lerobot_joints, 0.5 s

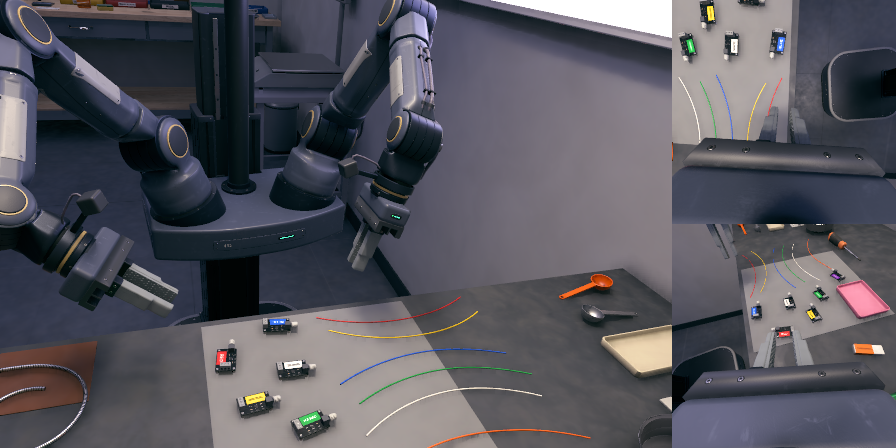R joints 38 32 20 88 32 61 69, 534 -248 115, 29 78 -56, 94 -34 2, 24. L joints -12 33 2 90 -1 55 92, 505 67 103, 4 -36 -93, -98 17 -11, 16. Torso joints 419. Camera 1119 -288 560, -78 39 -48, 41 91 8
{"right_j1.pos": 37.6, "right_j2.pos": 31.5, "right_j3.pos": 19.6, "right_j4.pos": 88.1, "right_j5.pos": 31.9, "right_j6.pos": 60.7, "right_j7.pos": 68.7, "right_grip.pos": 22, "left_j1.pos": -11.6, "left_j2.pos": 32.5, "left_j3.pos": 1.9, "left_j4.pos": 90.0, "left_j5.pos": -0.7, "left_j6.pos": 54.8, "left_j7.pos": 92.2, "left_grip.pos": 15, "t1.pos": 419.3}

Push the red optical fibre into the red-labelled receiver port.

{"right_j1.pos": 30.4, "right_j2.pos": 39.4, "right_j3.pos": 16.6, "right_j4.pos": 82.6, "right_j5.pos": 26.2, "right_j6.pos": 57.3, "right_j7.pos": 72.5, "right_grip.pos": 22, "left_j1.pos": -23.1, "left_j2.pos": 46.0, "left_j3.pos": -2.5, "left_j4.pos": 79.2, "left_j5.pos": -14.5, "left_j6.pos": 61.5, "left_j7.pos": 94.2, "left_grip.pos": 15, "t1.pos": 419.3}
